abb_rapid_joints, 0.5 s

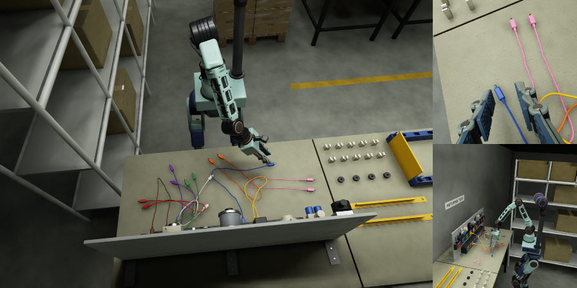R joints 15 24 25 124 49 33 -116, 441 208 125, 9 58 -81, 99 -14 0, 34. Torso joints 376. Base. Camera 993 -42 1164, -53 2 -85, 9 100 -3
MoveAbsJ [15.1,23.8,25.1,124.1,48.6,33.4,-115.8], vmax, fine, tool0;
g_MoveTo 33.8;
Set_torso [376.5];
Set_base [0.0,0.0,0.0];

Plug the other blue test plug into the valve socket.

MoveAbsJ [16.4,36.4,26.0,118.3,43.6,38.1,-129.5], vmax, fine, tool0;
Set_base [-0.1,0.0,0.0];
